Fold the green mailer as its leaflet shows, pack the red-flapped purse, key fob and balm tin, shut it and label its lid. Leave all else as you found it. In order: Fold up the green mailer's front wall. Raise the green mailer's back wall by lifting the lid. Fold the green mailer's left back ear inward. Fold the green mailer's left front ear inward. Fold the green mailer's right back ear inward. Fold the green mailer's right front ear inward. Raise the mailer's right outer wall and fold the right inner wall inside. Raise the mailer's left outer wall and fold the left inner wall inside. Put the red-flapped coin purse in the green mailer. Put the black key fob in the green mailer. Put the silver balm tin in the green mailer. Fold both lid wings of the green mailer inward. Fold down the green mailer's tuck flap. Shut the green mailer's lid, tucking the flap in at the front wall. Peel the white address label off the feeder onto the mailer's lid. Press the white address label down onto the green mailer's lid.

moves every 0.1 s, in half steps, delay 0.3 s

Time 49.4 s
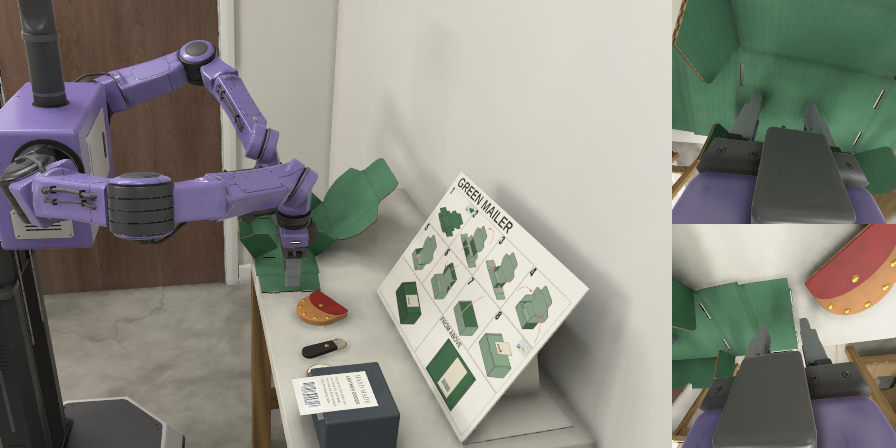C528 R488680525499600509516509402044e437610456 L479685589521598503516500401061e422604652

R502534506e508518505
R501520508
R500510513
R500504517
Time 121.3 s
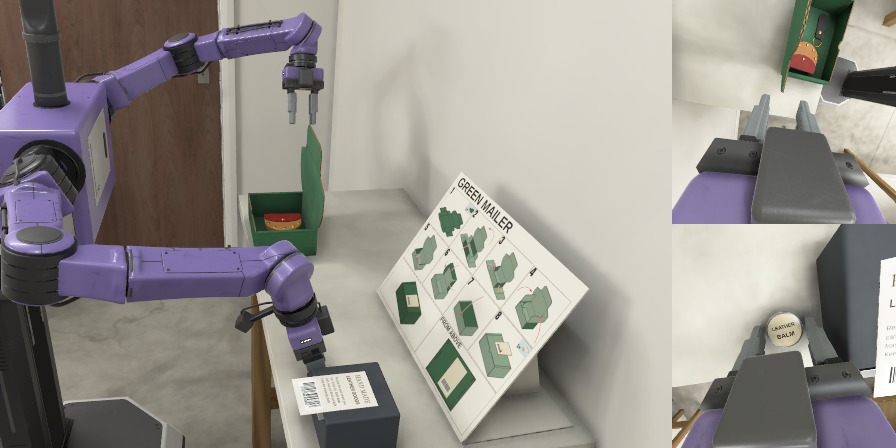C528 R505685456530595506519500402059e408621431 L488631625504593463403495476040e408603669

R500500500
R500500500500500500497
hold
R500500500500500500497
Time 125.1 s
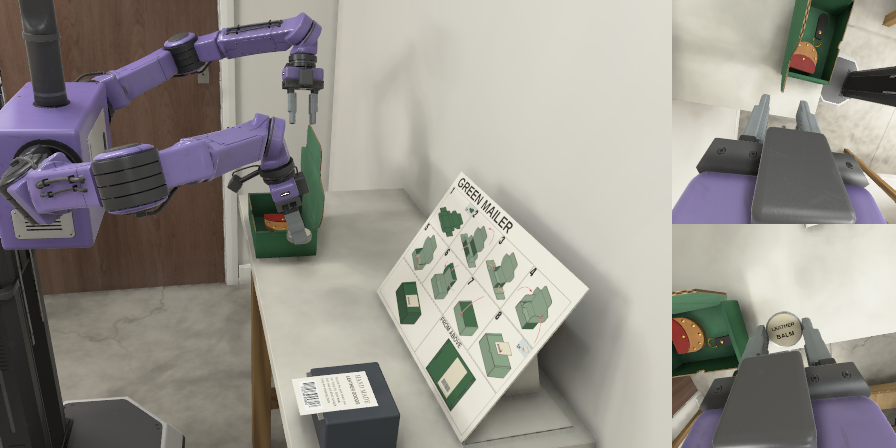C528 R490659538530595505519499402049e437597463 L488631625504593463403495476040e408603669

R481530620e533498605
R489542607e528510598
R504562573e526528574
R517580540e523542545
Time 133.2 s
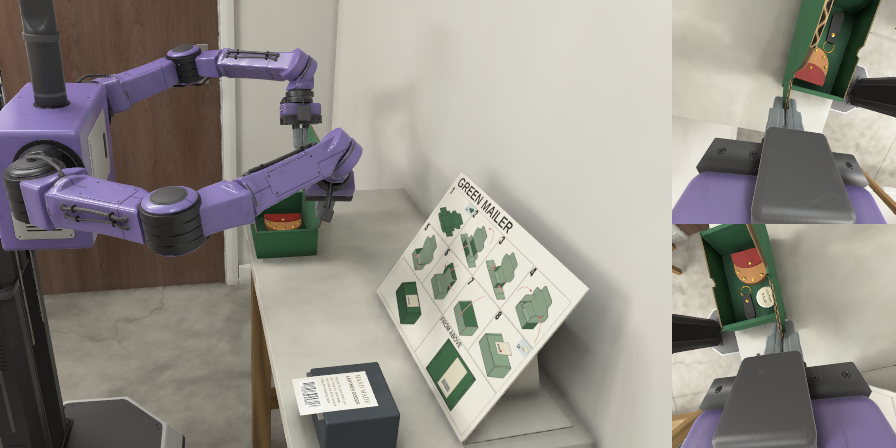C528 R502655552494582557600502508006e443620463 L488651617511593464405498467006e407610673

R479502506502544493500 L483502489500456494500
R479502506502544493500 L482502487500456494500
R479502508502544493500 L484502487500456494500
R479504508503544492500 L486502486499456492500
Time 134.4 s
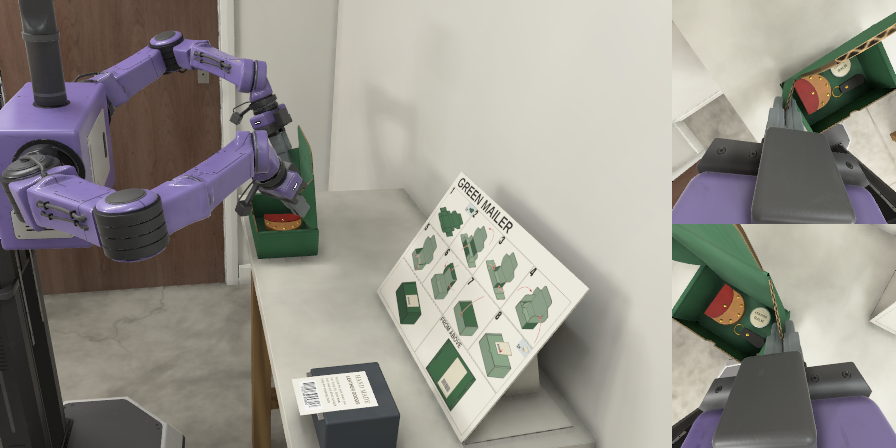C528 R491656554548575545575492434006e435614452 L480652612545588486458507410006e396603679

R489506515510544492500 L494506483494458489500e516480481
R490506514510542492500 L494506485494456489500e519480478
R491506516511542494500 L496506484494456489500e522478473
R493508515511542494500 L496506484494458489500
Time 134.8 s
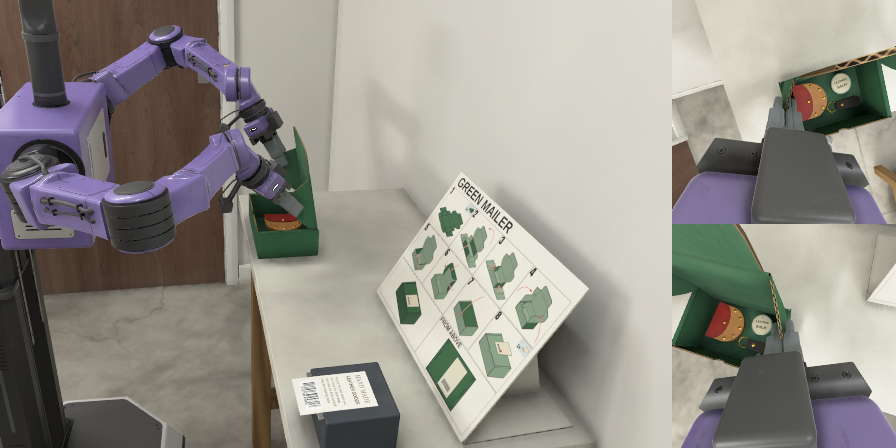C528 R488657557562571534554494416006e438613456 L478653609553585496483506402006e398599676

R492510514511540489500 L494508485492462486500
R492512512511534483500 L492512486495468481500
R489518506511522472500 L488516490500478472500
R488524502510510464500 L485522493506490464500
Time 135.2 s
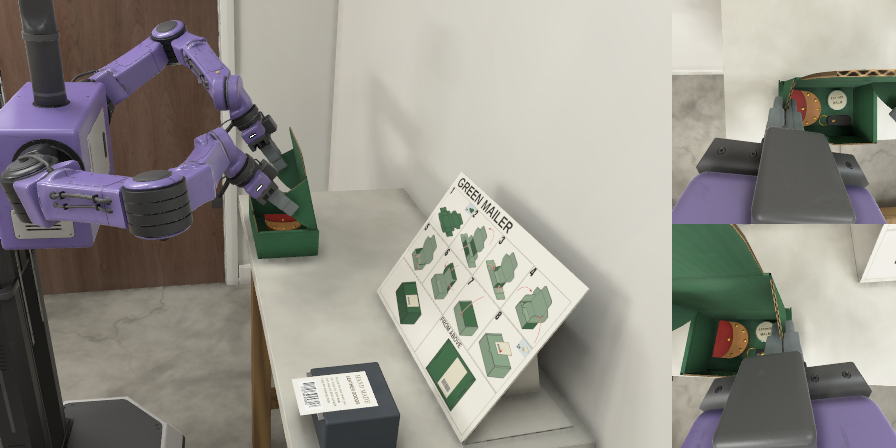C528 R486658559572566522531498405006e443611465 L477654606558581508510502401006e401595671

R489526498509502460500e514538514 L483526494509498460500e513510495
R489526498507500461500 L483526496509500460500
R493522498505500468500 L486522497508500469500
R494516500504500477500 L490516497504500477500
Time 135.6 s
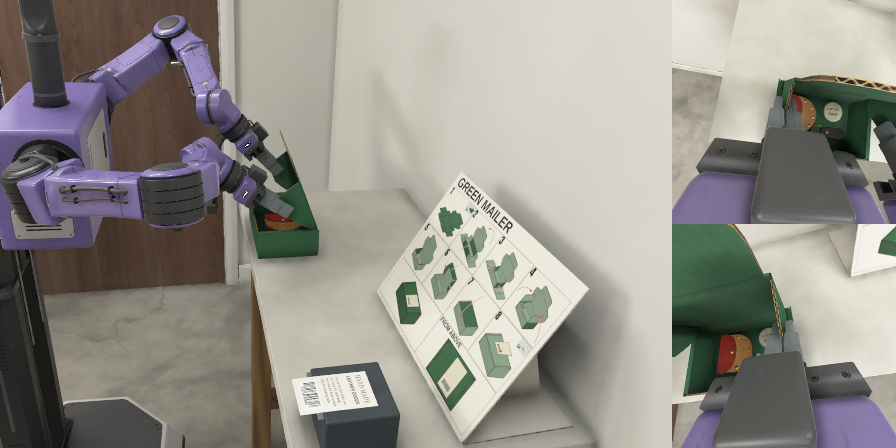C528 R484661560585551516519501402006e446613470 L475656605571569516522500403006e403593669

R498510501501500487500
R498504501 L497504497500502496500
R500502500499500498500
hold
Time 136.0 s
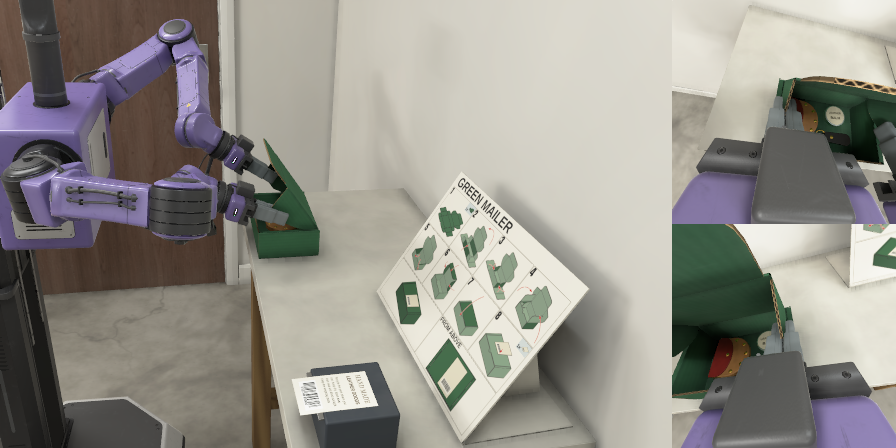C528 R483664560592534518519501402006e447619472 L473660604582554518522499402006e406595667

L499500498500500500500
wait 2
L503500501503500501516
L501498502503502501517
L488488502506506504500
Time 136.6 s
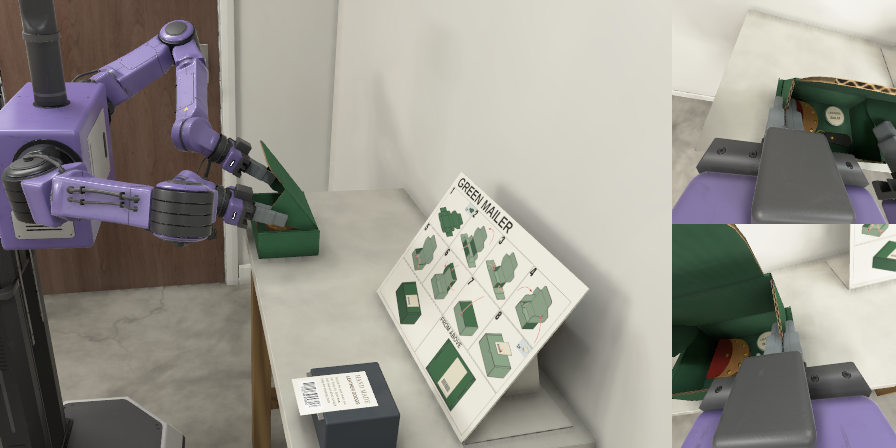C528 R483665560593532518519501402006e447619472 L472660604583553518522499402006e406595667

L473476502507510506503
L468466506511520511500
L474466510513528512503
L487470516516534513500
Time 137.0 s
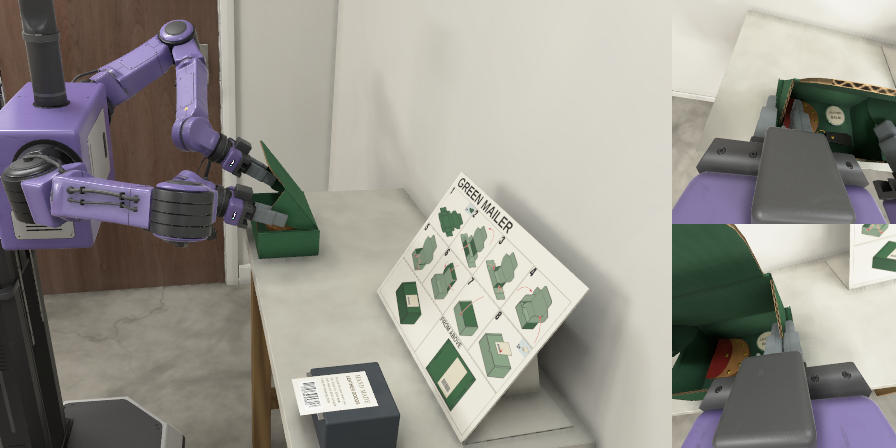C528 R483665560593532518519501402006e447619472 L471659604583554517520501402026e404594668

L497474520516538513503
L502478523518540514500
L502480523518542514504
L502480523518542513500
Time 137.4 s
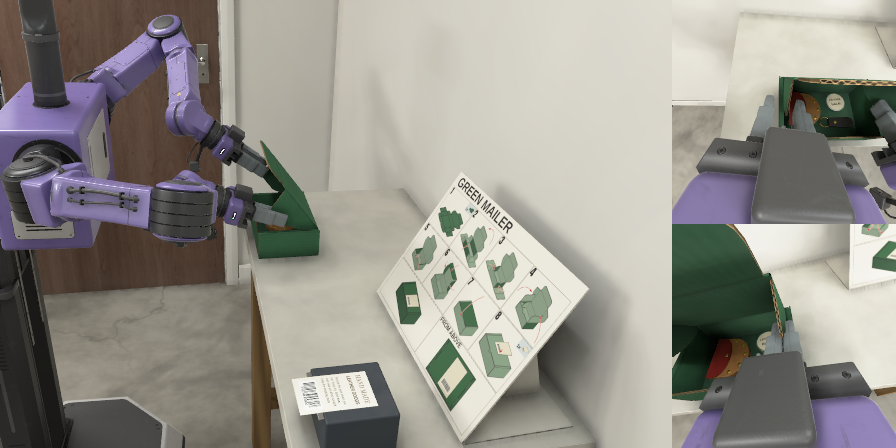C528 R483665559593532518519501402006e447619472 L467654606581559508503510401032e393594677

L502478523518542513500e448530532
L503478520518540514500e462524523
L504478518519540516505
L506476511519538516500
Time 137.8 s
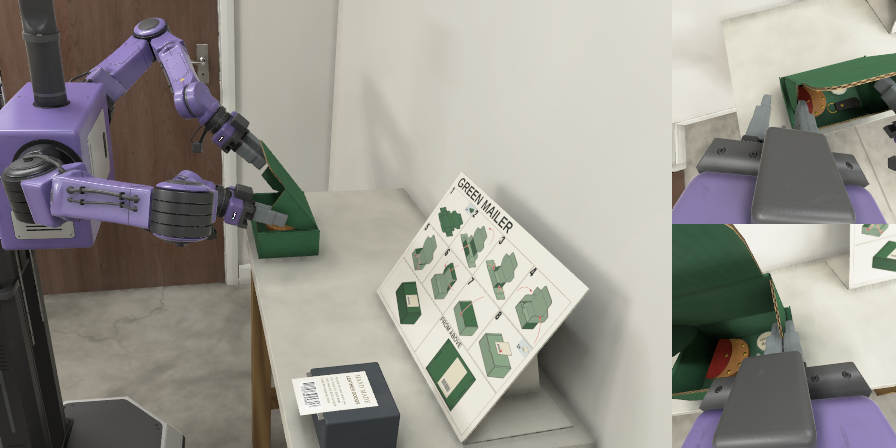C528 R483665560593532518519501402006e447619472 L467650610576565495477519405036e382599684

L507472502522538518500
L510470492522536519500
L513470484526534522505
L515468477526532522500
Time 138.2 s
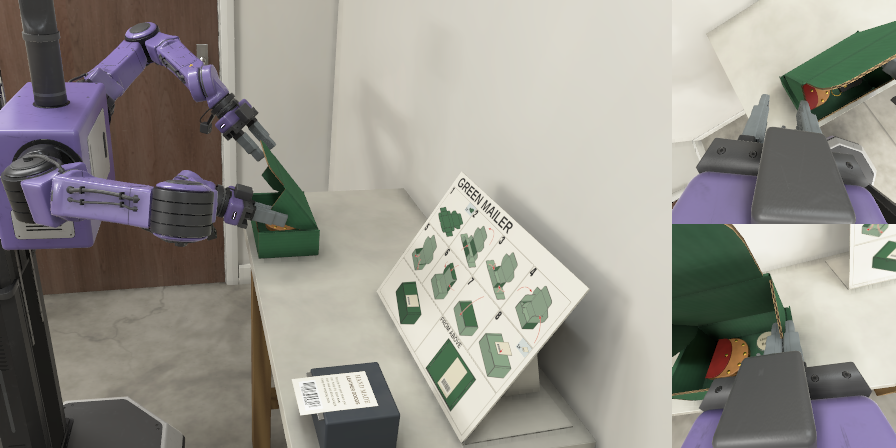C528 R483665560593532518519501402006e447619472 L468646613567573486453526415041e379600685

L514466475526532524500
L514466474524532525500
L514464474524530525504
L515464473526530522500
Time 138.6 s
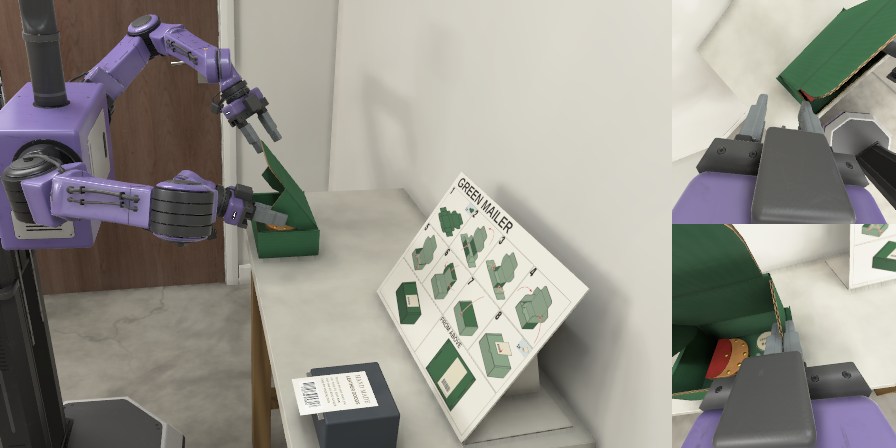C528 R483665560593532518519501402006e447619472 L470640610553583485434530432046e386592679

L515464473526530522500e553468442
L516464475526530522500
L516464475524530523504
L517468472524530523500
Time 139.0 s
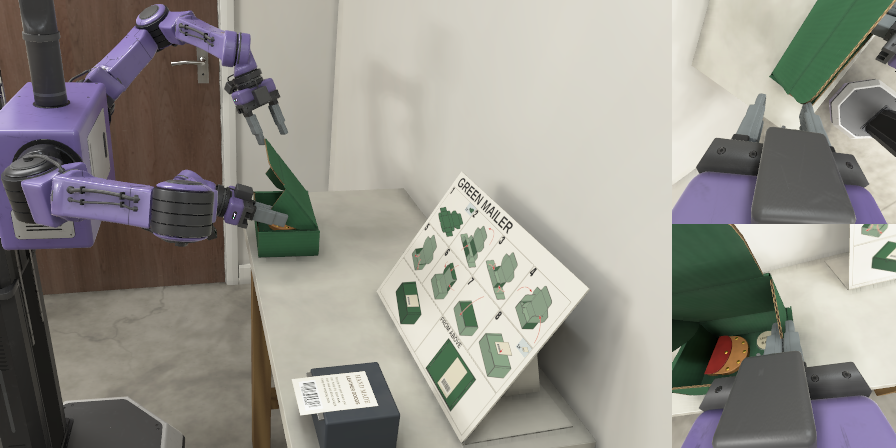C528 R483665560593532518519501402006e447619472 L473634606538592490418528450050e394585669

L518474468523528521500
L521492454516520515500
L521512443512512508500
L519530437506506504500
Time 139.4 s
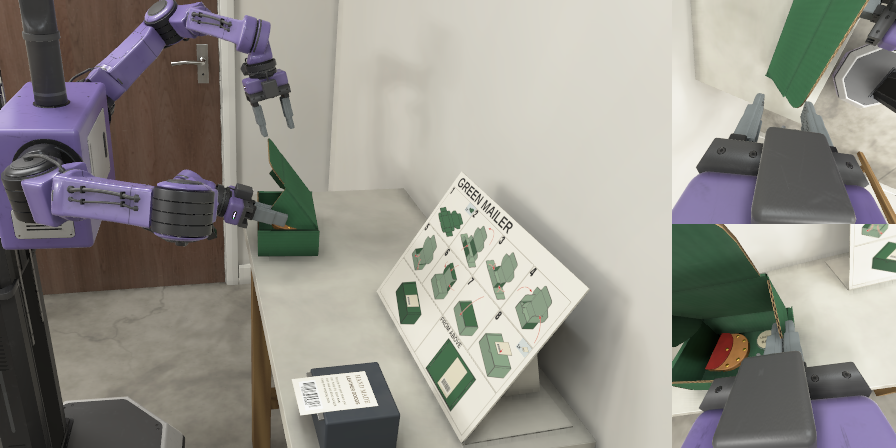C528 R483665560593532518519500402006e448619472 L475628601523597499407521470054e403580657

L512538440e534512459
L492542456
L473546474498500501504
L468552489497500508500
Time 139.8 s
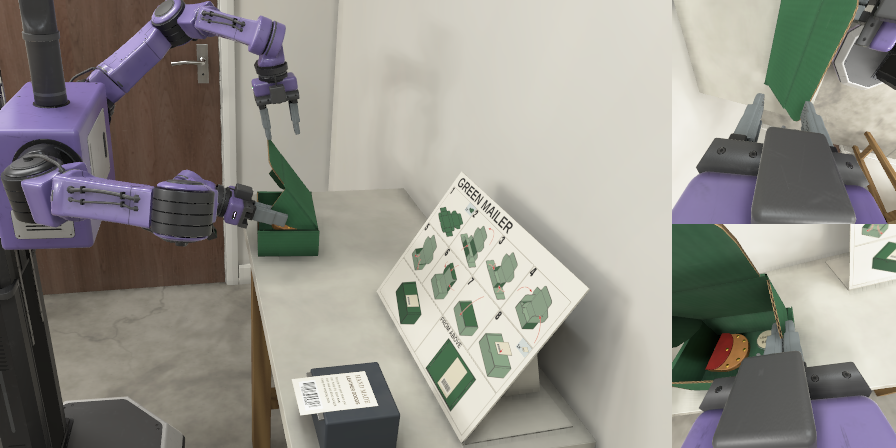C528 R483665560593532518519500402006e448619472 L479630591517599504404517479054e410580647

L474558495496500517503
L488564496493500526500
L499566498492500531500
L506558500493498528500
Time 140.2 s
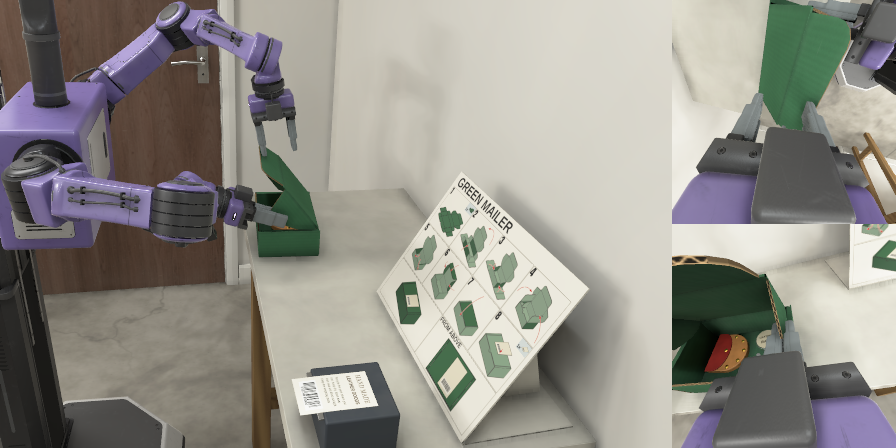C528 R483665559593532518519501402006e447619472 L475638587514599503403515480061e412582647

L507546502495498521500
L505534502499498503500e513522501
L504524500503500486494
L505516502507500472500
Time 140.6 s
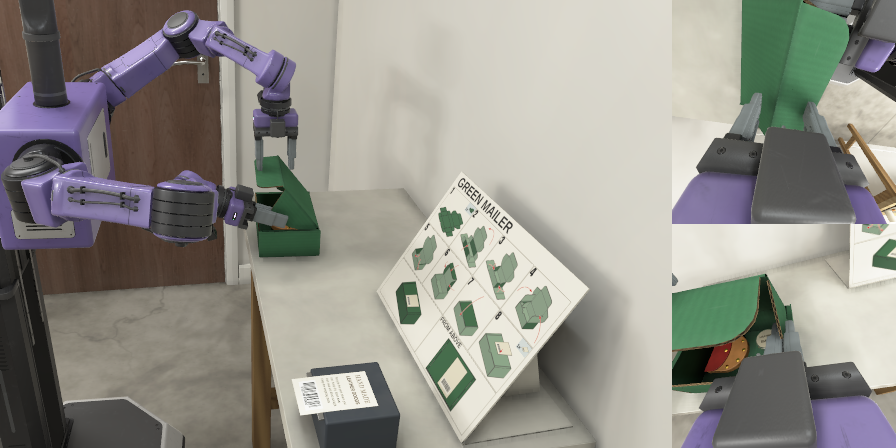C528 R483665560593533518519501402006e447619472 L475648586497600500402497479061e417588645

L507512502506500466494
L508512503508500465500
L510510503506500466494
L510508503507500467500
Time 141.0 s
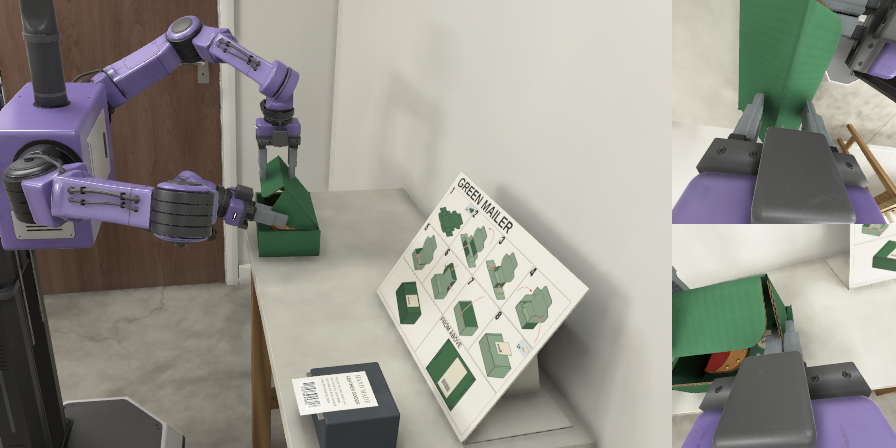C528 R483665560593532518519501402006e447619472 L476651587505600501402505479051e416588647

L508506503505500473494e490492512
hold
L503504501501498491497
hold
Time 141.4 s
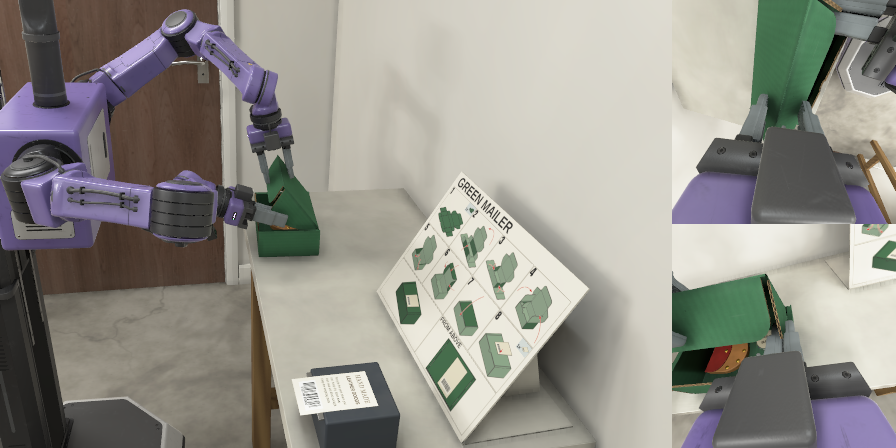C528 R483665560593532518519501402006e447619472 L477653587525597505405525480040e413585649

L501504502500498500495
hold
hold
hold
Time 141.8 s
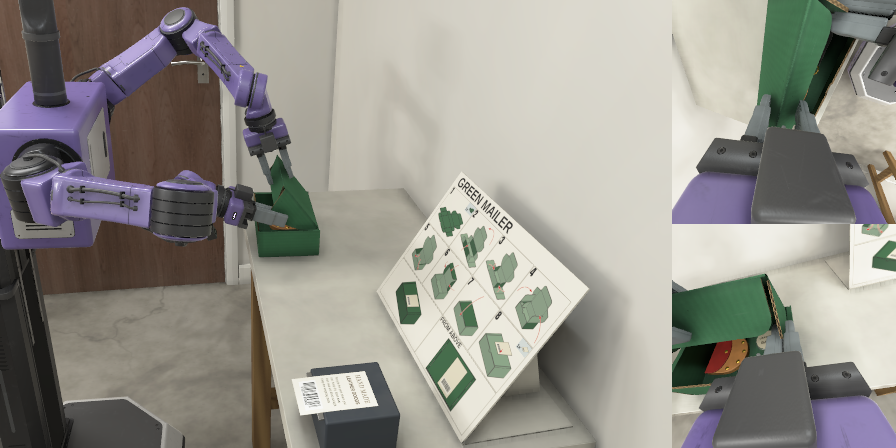C528 R483665560593532518519501402006e447619472 L478653587530595506407531480034e412585650

R503498501493494498514
R504498499489490498500
R494500496489496498500 L500504500
R478502493494510500500 L500504500500500500500
R460500490495522504500
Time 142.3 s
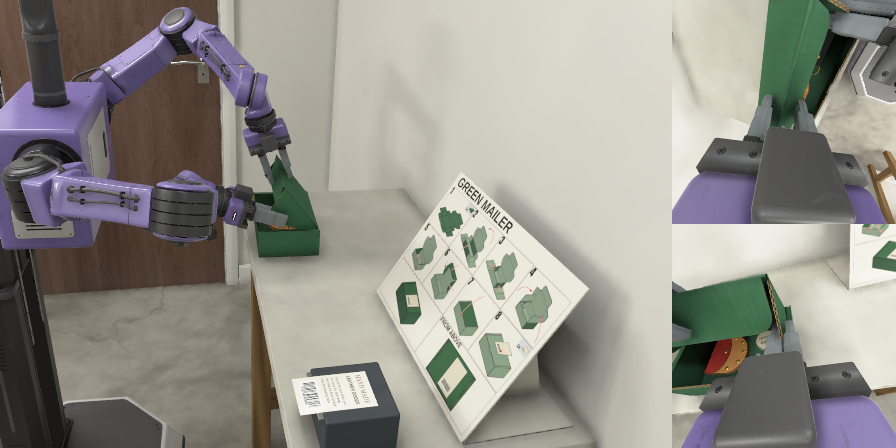C528 R483665560593532519521499402020e447618472 L478653587530595507407531480033e412585650

R451500484493526509500
R464496477488516519500e503510503
R484494470483502530504e487490471
R500492466479492536500e476474443
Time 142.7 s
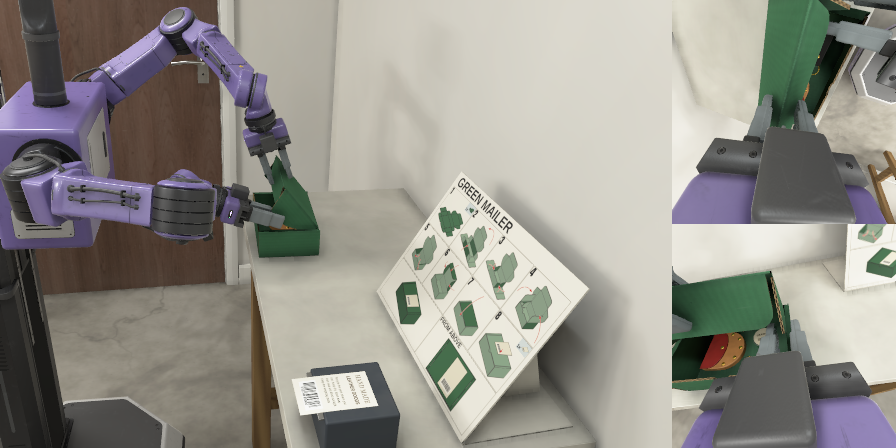C528 R479665558593534512515494401020e449620475 L478653587530595507407531480033e412584650

R504492464480488537503
R504492466481486539500
R505490468481484539504
R508494476481478535500
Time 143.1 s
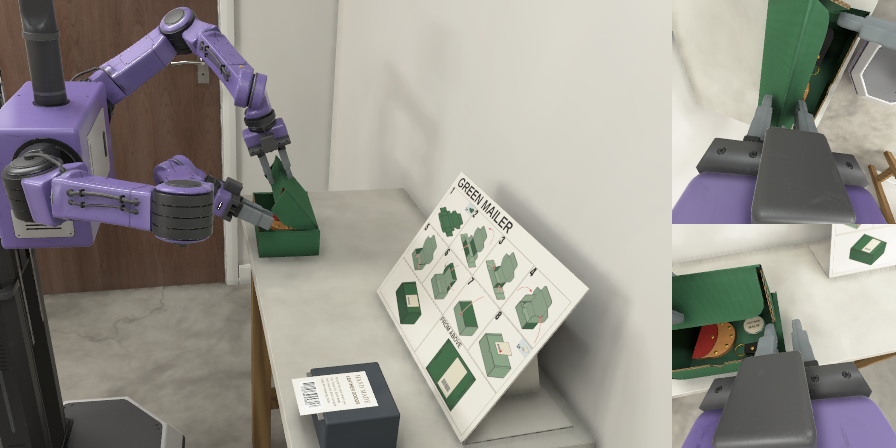C528 R476664553586550506515486402025e446618468 L478653587531595507407531480033e412585650

R511496485485470527504
R514500497490462519500
R516502503492458514505
R515504507494456513500e476520464
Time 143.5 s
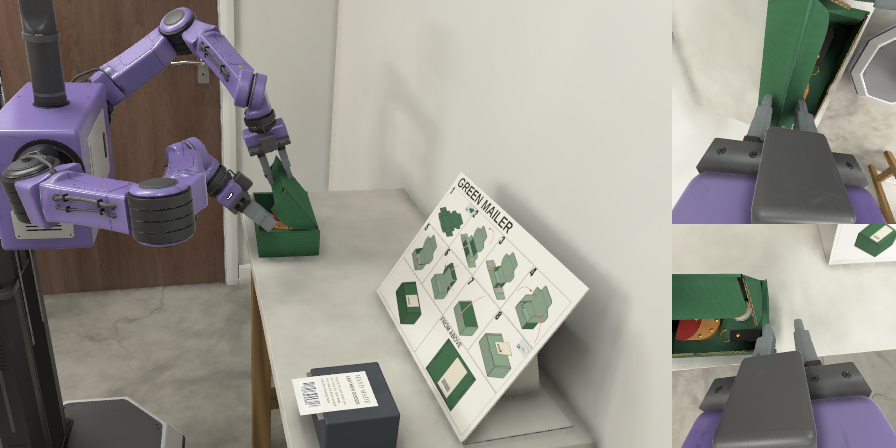C528 R476662548572569508529480407033e440615459 L478653587530595507407531480033e412585650

R516502509495454510504e477524466
R516502509495454510500
R514502508497454510504
R514504508496456512500
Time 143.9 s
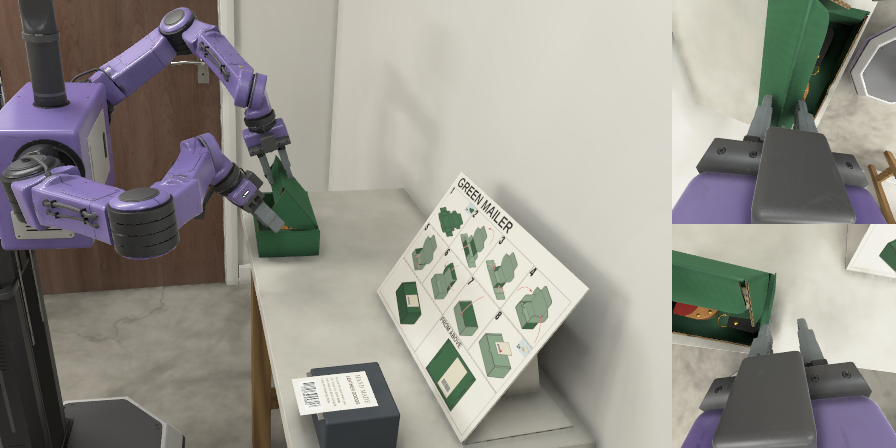C528 R479663548562576521553479418042e436617453 L478653587530595507407531480033e412585650

R514504508496456512504
R514504508495454510500
R513502506495454510505
R513502506497454510500
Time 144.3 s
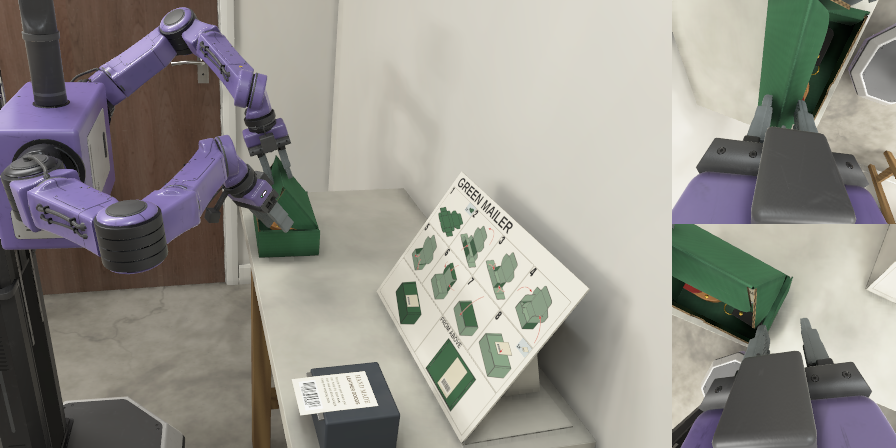C528 R481663550549580535575482436050e433619450 L478653587530595507407531480033e412585650

R511502507496456512504
R511504507496456512500e514514514
R510502505495454510504
R512502504497454510500
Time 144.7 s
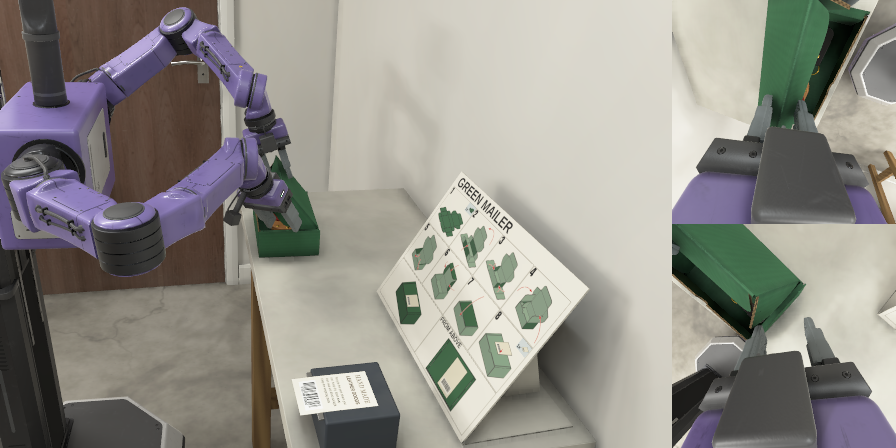C528 R484664551533584544590486459059e434620450 L478653587530595507407531480033e412585650

R512502504497454510504
R511502502495456510500
R510504505495456510503
R509510512497462510500
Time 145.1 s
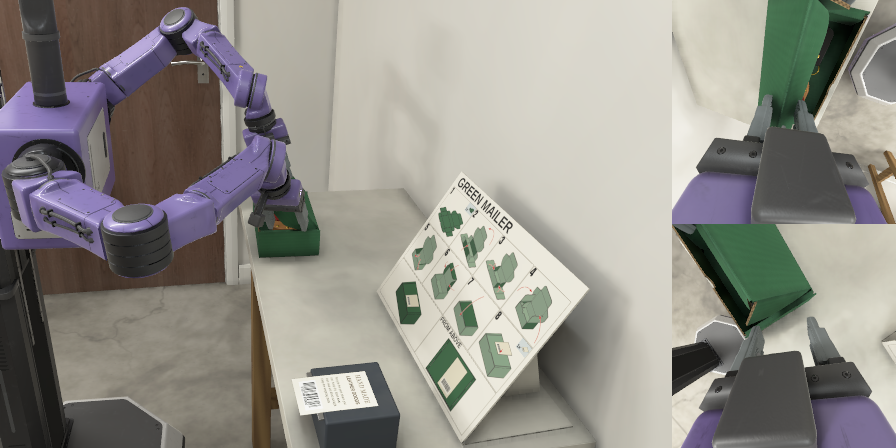C528 R485664552514587548599492486067e437622453 L478653587530595507407531480033e412585650

R506520521497470508500
R501528525498482505500
R498534522e514518520
R499534513e505518509
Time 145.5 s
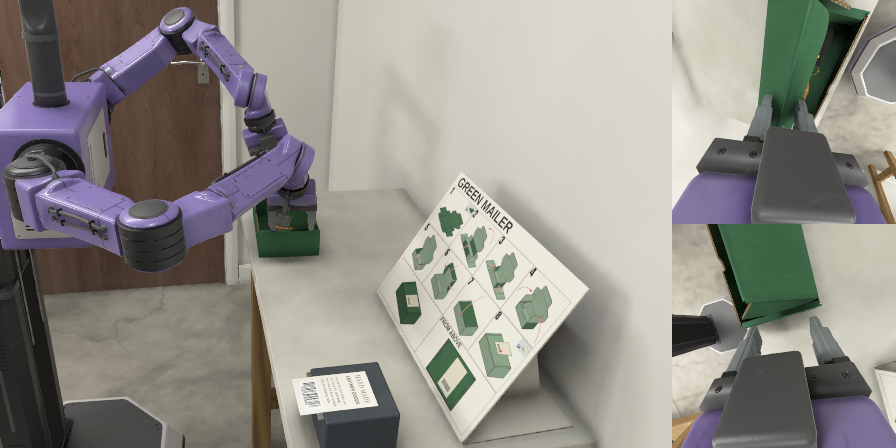C528 R487665553496588547599498511070e441623460 L478653587530595507407531480033e412585650

R500530504e501516502
R501520502e501514502
Re500508500
hold
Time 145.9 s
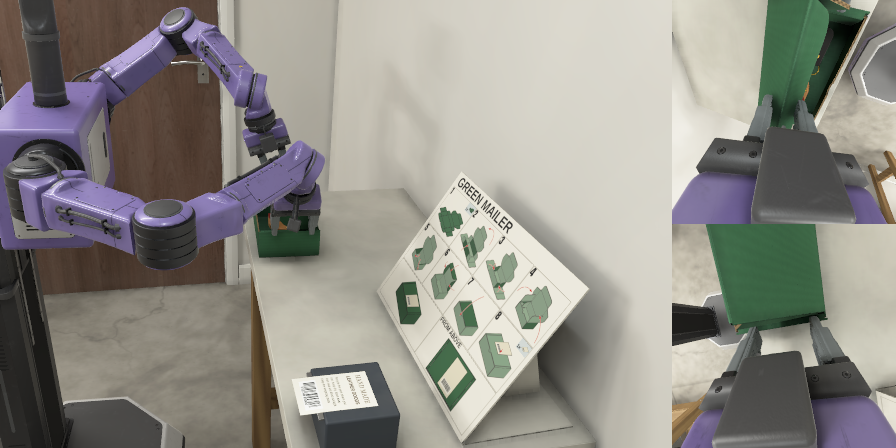C528 R487671557492588546599500517070e443625463 L478653587530595507407531480033e412585650

hold
L496510501500502496500
L489518500501506491500
L482528498501506487500
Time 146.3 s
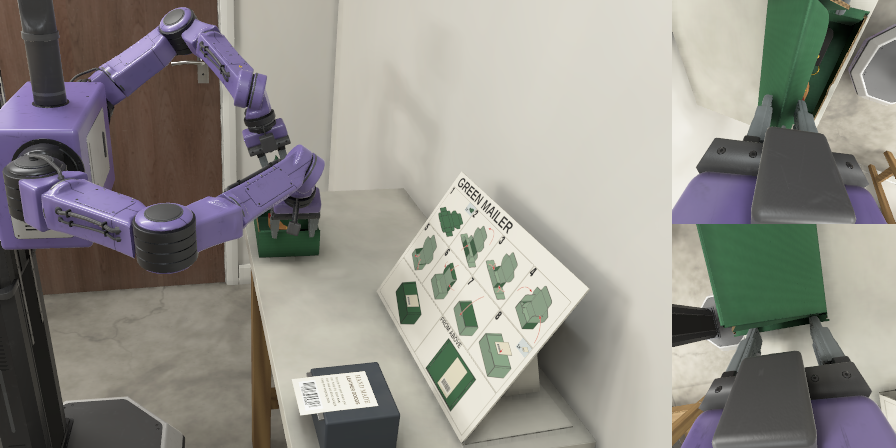C528 R487671557492588547599500517070e443626462 L478653587531595507407531480033e412585650

L480534497503504484500
L482540498504502482500
L484542497503500480500
L487540499504500482500e502502499
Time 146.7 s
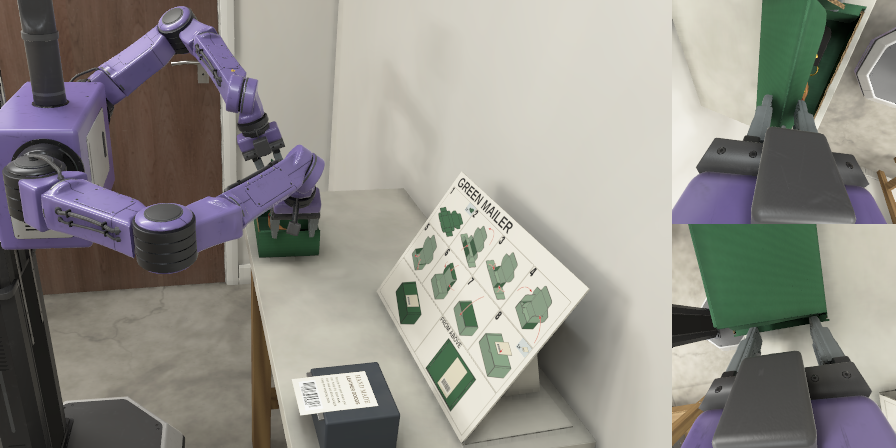C528 R487671557492588547599500517070e443626463 L475656586538592507409538484033e411584651

L491536499503500486500e504504499
L496526501501500491500
hold
hold
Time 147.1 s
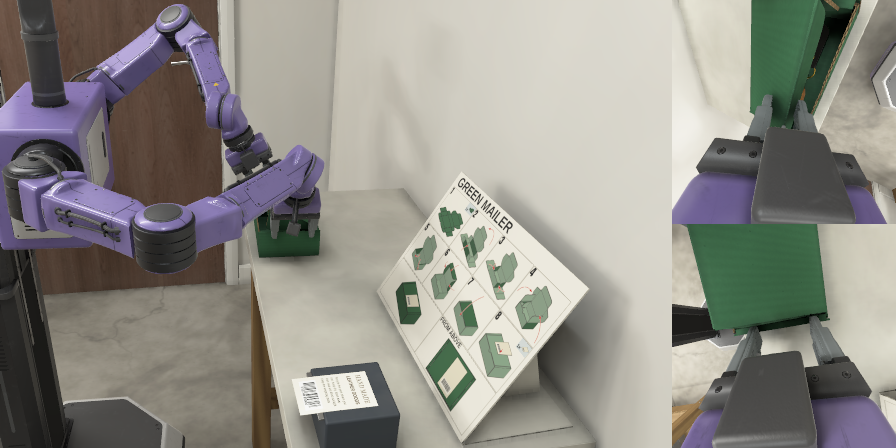C528 R487671557492588547599500517070e443626463 L472662586549587509414549485033e411584651

hold
L505504502
L505504502499500503500
L503508501499500509500
L501510502497502516500
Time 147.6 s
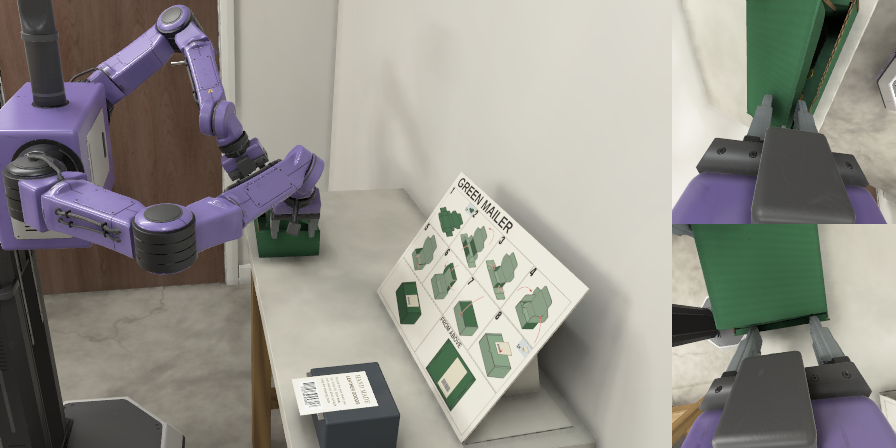C528 R487671557492588547599500517070e443626463 L471663586550586509415551485033e411584651

L498514501497502525500
L496512501494500530504
L492512501494500534500
L487512499494500534509
